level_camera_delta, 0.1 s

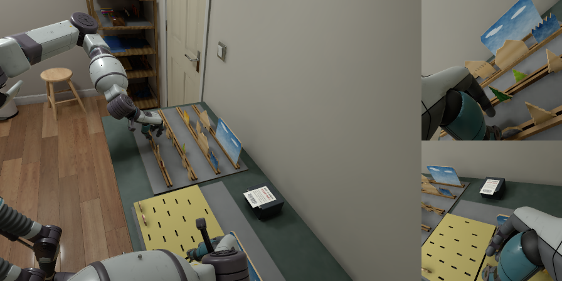R 29 650 346, -56 76 33, 78 34 53, 19, tips 21 38 153, 30 78 154, 6 78 154. L -207 777 990, 0 98 21, -83 11 -54, 8, tips 21 -38 153, 24 -78 155, 8 -54 92. Base. Camera 881, 6 62 78, 100 -9 0

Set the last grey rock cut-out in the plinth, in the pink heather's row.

R501502499500500500499t500500501i500500500m500500501 L499513504500500499500t499500500i500501500m500500500 B500500500
